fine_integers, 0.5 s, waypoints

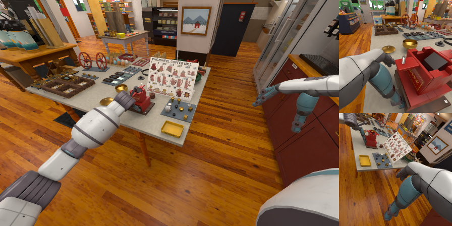R 335 -499 306, 0 0 -100, 100 0 0, 119, tips 21 -14 152, 30 130 154, 6 130 155. L 890 0 60, 37 -36 -86, -71 -71 0, 119, tips 16 15 151, 34 -130 154, 9 -130 154. Base. Head -22 44. Camera 205 -30 595, 67 -27 -69, -37 -93 0
33509,-49881,30557,-22207,-22221,-3,11900,2127,-1355,15192,2995,12956,15361,573,13024,15452,88989,-3,5992,26276,-10936,7323,11900,1565,1477,15068,3359,-12973,15368,931,-13038,15442,0,0,0,-3824,7668

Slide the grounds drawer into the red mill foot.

33556,-49946,30493,-22208,-22210,-14,11900,2125,-1353,15192,2996,12954,15362,572,13023,15453,88904,67,5886,26340,-10828,7341,11900,2952,1106,15220,3357,-12980,15366,936,-13060,15439,18,-1,-5,-3824,7668
